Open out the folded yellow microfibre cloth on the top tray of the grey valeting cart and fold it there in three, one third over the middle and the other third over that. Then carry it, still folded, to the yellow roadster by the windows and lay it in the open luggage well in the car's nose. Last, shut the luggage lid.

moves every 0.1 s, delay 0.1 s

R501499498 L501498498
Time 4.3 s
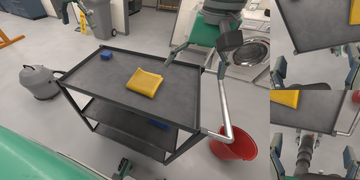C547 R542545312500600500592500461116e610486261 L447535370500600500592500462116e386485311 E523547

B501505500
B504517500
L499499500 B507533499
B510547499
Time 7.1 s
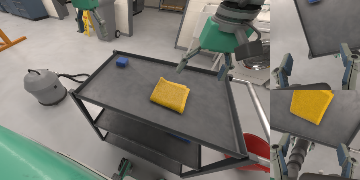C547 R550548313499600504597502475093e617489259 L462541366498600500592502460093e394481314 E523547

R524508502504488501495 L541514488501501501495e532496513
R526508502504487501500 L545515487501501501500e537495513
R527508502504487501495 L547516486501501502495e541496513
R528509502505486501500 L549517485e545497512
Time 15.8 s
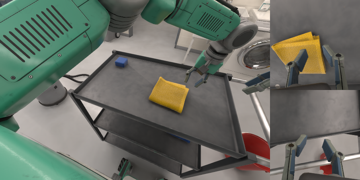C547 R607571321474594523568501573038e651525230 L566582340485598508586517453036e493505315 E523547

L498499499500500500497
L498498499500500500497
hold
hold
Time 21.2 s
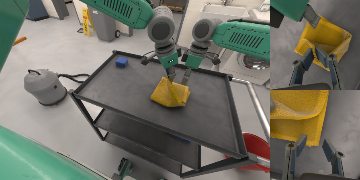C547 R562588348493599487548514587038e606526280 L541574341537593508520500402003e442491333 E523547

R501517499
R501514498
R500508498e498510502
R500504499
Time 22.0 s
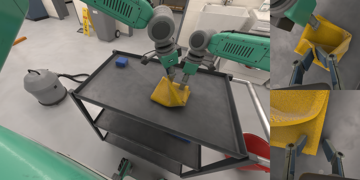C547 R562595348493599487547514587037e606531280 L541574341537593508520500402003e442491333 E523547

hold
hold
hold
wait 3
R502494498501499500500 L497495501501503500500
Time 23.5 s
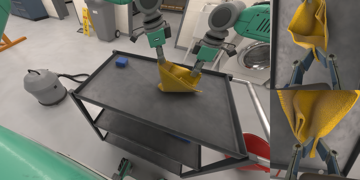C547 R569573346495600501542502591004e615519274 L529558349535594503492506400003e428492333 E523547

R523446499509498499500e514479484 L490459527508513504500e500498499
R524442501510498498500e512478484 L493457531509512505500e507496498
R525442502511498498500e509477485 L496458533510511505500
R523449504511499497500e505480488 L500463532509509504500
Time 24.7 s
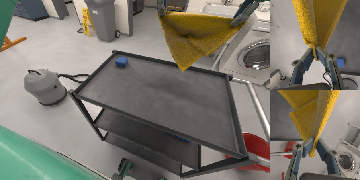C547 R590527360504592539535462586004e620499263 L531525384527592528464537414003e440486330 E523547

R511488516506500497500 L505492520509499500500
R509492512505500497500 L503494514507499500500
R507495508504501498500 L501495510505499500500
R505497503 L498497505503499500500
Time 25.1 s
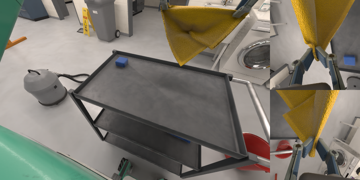C547 R593523367507588546534454582004e617497264 L534523391528588537465545418003e445486329 E523547

hold
L497499500501499500500
hold
hold
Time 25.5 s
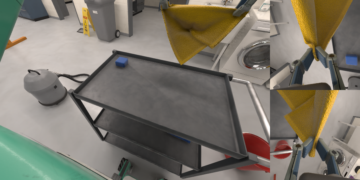C547 R593522368508588547534453582004e616497264 L534522392528588539465547419003e445486329 E523547

hold
hold
hold
hold
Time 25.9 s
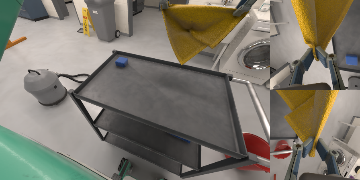C547 R593522368508588547534453582004e616497264 L534522392528588539465547419003e445486329 E523547

hold
hold
hold
hold
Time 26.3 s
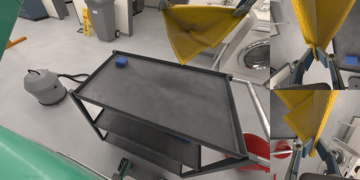C547 R593522368508588547534453582004e616497264 L534522392528588539465547419003e445486329 E523547

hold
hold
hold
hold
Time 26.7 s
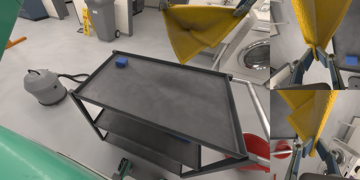C547 R593522368508588547534453582004e616497264 L534522392528588539465547419003e445486329 E523547

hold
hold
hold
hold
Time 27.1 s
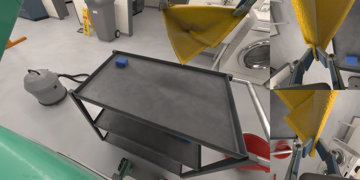C547 R593522368508588547534453582004e616497264 L534522392528588539465547419003e445486329 E523547

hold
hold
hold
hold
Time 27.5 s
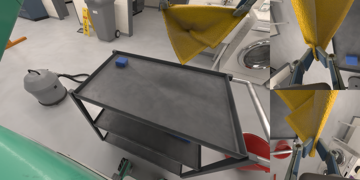C547 R593522368508588547534453582004e616497264 L534522392528588539465547419003e445486329 E523547

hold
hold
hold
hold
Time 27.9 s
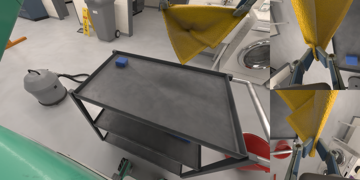C547 R593522368508588547534453582004e616497264 L534522392528588539465547419003e445486329 E523547

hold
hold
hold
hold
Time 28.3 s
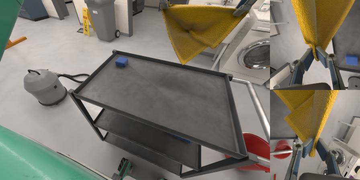C547 R593522368508588547534453582004e616497264 L534522392528588539465547419003e445486329 E523547

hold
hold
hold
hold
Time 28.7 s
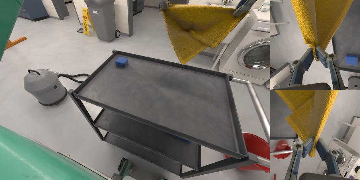C547 R593522368508588547534453582004e616497264 L534522392528588539465547419003e445486329 E523547

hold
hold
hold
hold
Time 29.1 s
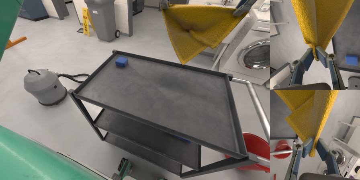C547 R593522368508588547534453582004e616497264 L534522392528588539465547419003e445486329 E523547

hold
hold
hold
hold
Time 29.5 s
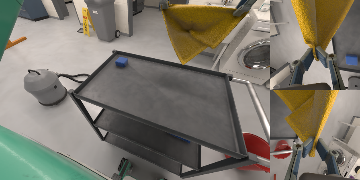C547 R593522368508588547534453582004e616497264 L534522392528588539465547419003e445486329 E523547

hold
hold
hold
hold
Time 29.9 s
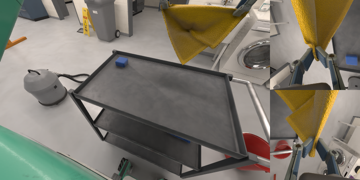C547 R593522368508588547534453582004e616497264 L534522392528588539465547419003e445486329 E523547

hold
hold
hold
R500502496500500502500 L496497498
R497506494500499504500e507511501 L496494495
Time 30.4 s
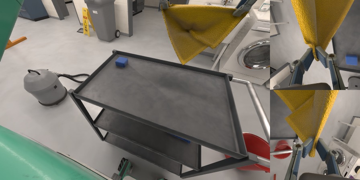C547 R593522368508588547534453582004e616497264 L534522392528588539465547419003e445486329 E523547

R493511492500499509500 L497488490
R489516490500498513500 L497483485
R486518487500497516500 L497479481
R482520486501497518500 L498477478e498492494
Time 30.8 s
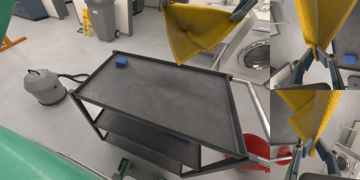C547 R591526365497588548537457582004e621502263 L533518389528588539465547419003e444483327 E523547

R479521486501497519500 L498476478e499492494
R477521488501497519500 L498476479e499492494
R477518489502497518500 L498477481
R476516491502498517500 L498479481
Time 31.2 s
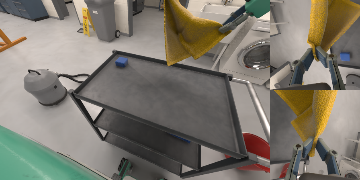C547 R583535361473583548543466583004e630511259 L533509381528588539466547419003e442478324 E523547

R473515492502499517500e510528497 L497480481
R469515493503500518500e508529499 L496479481
R465514494503500519500e506530500 L496479482
R464513495503500518500e503529502 L496479482
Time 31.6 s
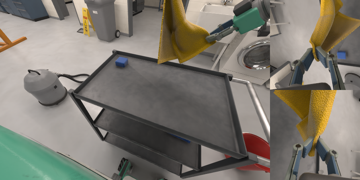C547 R572542358453573550549474583003e635521257 L532501374528588539466547419003e440474320 E523547

R466512497503501517500 L496481483
R470511497503501515500 L496483486
R477507498502500511500 L497487489
R484504498501500507540 L498491492
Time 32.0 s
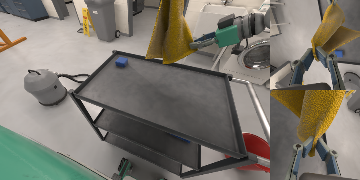C547 R558548357438557554555483582003e636531257 L531493367528588539466547419003e439470317 E523547

R491501499 L499495496
hold
hold
hold
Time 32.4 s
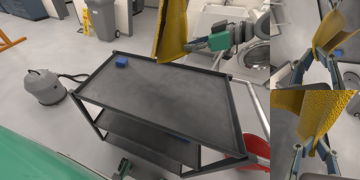C547 R554549356435553554556486582003e636534257 L530491366528588539466547419003e439469316 E523547

hold
hold
hold
hold
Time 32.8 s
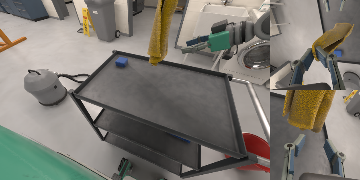C547 R554549356435553554556486582044e636534257 L530491366528588539466547419003e439469316 E523547

hold
hold
R500499498
R500500498
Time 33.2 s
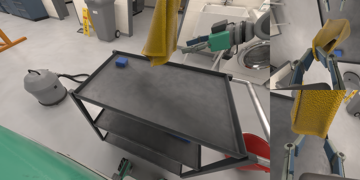C547 R554549356435553554556486582044e636534257 L530491366528588539466547419003e439469316 E523547

R501503498
R502505498
R503507498
R503507497
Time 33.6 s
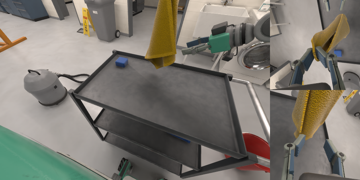C547 R555551356435553554556486582044e637534257 L530491366528588539466547419003e439469316 E523547

R502506497
R502504498e499509501
Re499509501
R500500499
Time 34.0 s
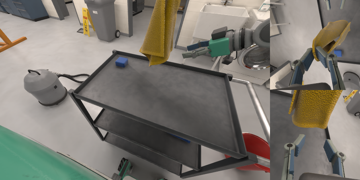C547 R556554355435553554556486582044e638537256 L530492366528588539466547419003e439469316 E523547

hold
hold
hold
hold
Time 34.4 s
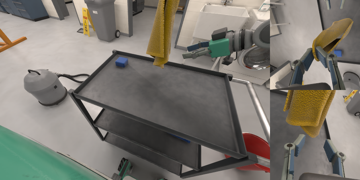C547 R557554355435553554556486582044e638537255 L530491366528588539466547419003e439469316 E523547

R498498499 L498499499
hold
L498498499
hold
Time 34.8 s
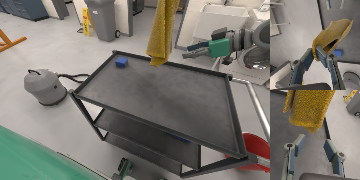C547 R556554355435553554556486582044e638537256 L530492366528588539466547419003e439469316 E523547

hold
hold
hold
hold
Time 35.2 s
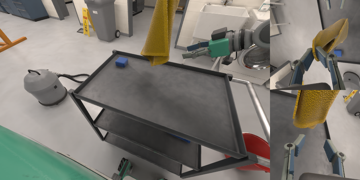C547 R556554355435553554556486582044e638537256 L530491366528588539466547419003e439469316 E523547

hold
hold
hold
hold
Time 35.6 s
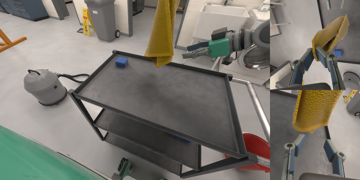C547 R556554355435553554556486582044e638537256 L530491366528588539466547419003e439469316 E523547

hold
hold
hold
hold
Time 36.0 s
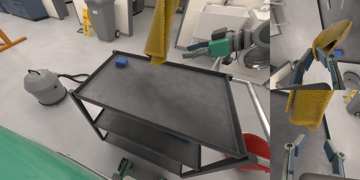C547 R556554355435553554556486582044e638537256 L530491366528588539466547419003e439469316 E523547

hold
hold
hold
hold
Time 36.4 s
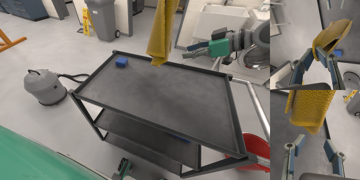C547 R556554355435553554556486582044e638537256 L530491366528588539466547419003e439469316 E523547

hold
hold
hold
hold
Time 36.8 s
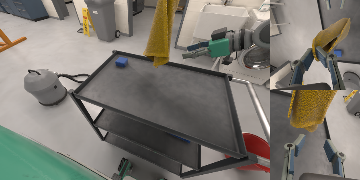C547 R556554355435553554556486582044e638537256 L530491366528588539466547419003e439469316 E523547

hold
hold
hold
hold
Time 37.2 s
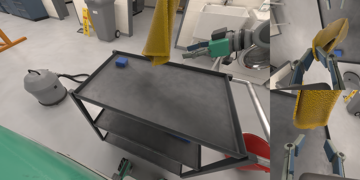C547 R556554355435553554556486582044e638537256 L530491366528588539466547419003e439469316 E523547

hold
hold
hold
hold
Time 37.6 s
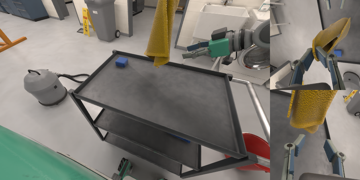C547 R556554355435553554556486582044e638537256 L530491366528588539466547419003e439469316 E523547

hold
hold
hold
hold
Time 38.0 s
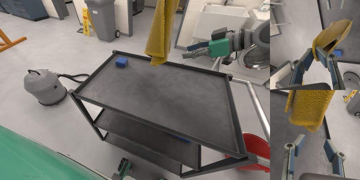C547 R556554355435553554556486582044e638537256 L530491366528588539466547419003e439469316 E523547

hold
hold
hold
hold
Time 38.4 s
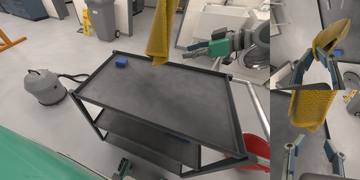C547 R556554355435553554556486582044e638537256 L530491366528588539466547419003e439469316 E523547

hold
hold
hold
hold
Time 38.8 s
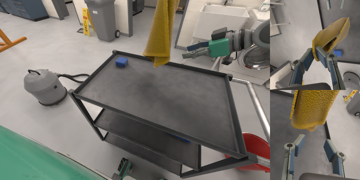C547 R556554355435553554556486582044e638537256 L530491366528588539466547419003e439469316 E523547

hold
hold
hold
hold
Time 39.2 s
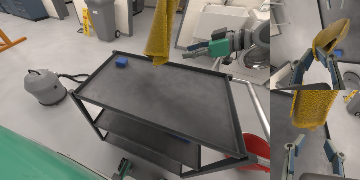C547 R556554355435553554556486582044e638537256 L530491366528588539466547419003e439469316 E523547

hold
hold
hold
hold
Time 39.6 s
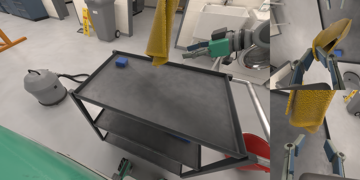C547 R556554355435553554556486582044e638537256 L530491366528588539466547419003e439469316 E523547

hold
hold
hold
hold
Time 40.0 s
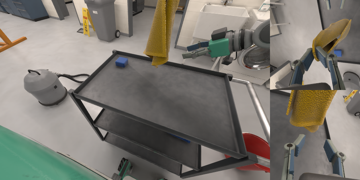C547 R556554355435553554556486582044e638537256 L530491366528588539466547419003e439469316 E523547

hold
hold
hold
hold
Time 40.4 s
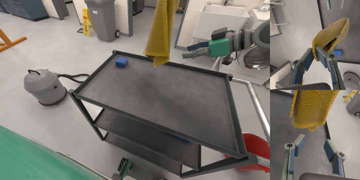C547 R556554355435553554556486582044e638537256 L530491366528588539466547419003e439469316 E523547

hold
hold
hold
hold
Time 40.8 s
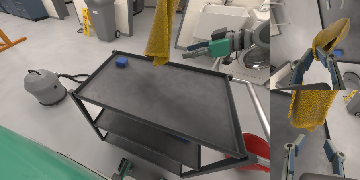C547 R556554355435553554556486582044e638537256 L530491366528588539466547419003e439469316 E523547

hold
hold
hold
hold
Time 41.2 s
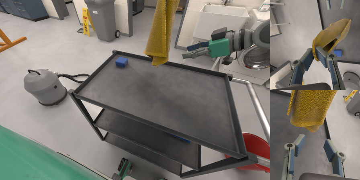C547 R556554355435553554556486582044e638537256 L530491366528588539466547419003e439469316 E523547

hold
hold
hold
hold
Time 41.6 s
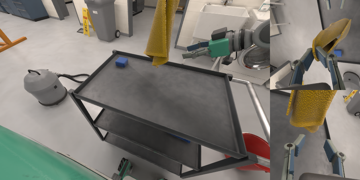C547 R556554355435553554556486582044e638537256 L530491366528588539466547419003e439469316 E523547

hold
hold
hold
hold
